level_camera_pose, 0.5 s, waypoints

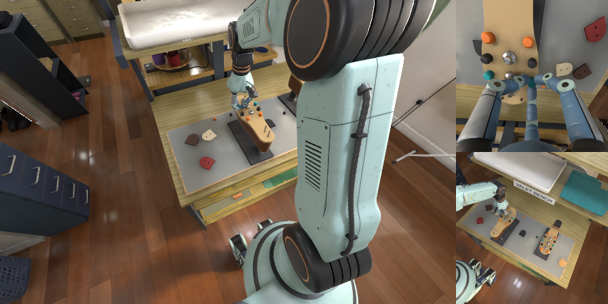R 44 466 523, 1 100 0, -100 1 2, 11, tips 0 -13 146, 11 6 146, -13 7 146. Base. Camera 661, 0 84 54, 100 0 0
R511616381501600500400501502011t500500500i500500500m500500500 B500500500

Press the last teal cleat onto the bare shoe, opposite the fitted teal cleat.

R511619381501600500400501502000t500506497i492496496m508495496
